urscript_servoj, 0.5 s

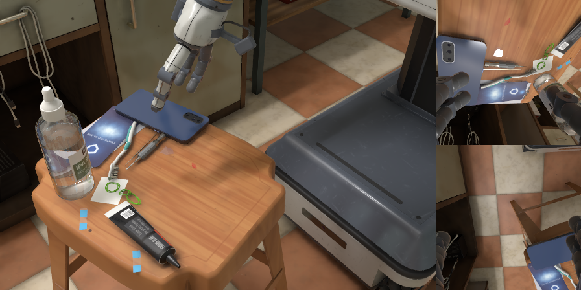R joints 20 94 16 0 -94 -110, 459 -320 636, 0 0 -100, 0 100 0, 126, tips 0 -75 146, 12 74 147, -12 74 147. L joints -28 88 99 -5 -65 -122, 602 -107 610, 39 -13 -91, 82 49 28, 84, tips 0 51 145, 12 -50 147, -12 -50 147. Torso joints 339. Camera 926 408 1053, -46 -58 -68, -78 63 0
servoj([0.3511, 1.6446, 0.016, 0.0000, -1.6458, -1.9214]) # right
rq_move(0) # right
set_thumb([0.000, -0.075, 0.146]) # right
set_index([0.012, 0.074, 0.147]) # right
set_middle([-0.012, 0.074, 0.147]) # right
servoj([-0.4936, 1.5420, 0.099, -0.0824, -1.1260, -2.1352]) # left
rq_move(84) # left
set_thumb([0.000, 0.051, 0.145]) # left
set_index([0.012, -0.050, 0.147]) # left
set_middle([-0.012, -0.050, 0.147]) # left
set_torso([0.339])

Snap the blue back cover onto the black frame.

servoj([-0.3210, 1.5221, 0.039, -0.0135, -0.8613, -2.2235]) # left
set_index([0.012, -0.051, 0.147]) # left
set_middle([-0.012, -0.051, 0.147]) # left
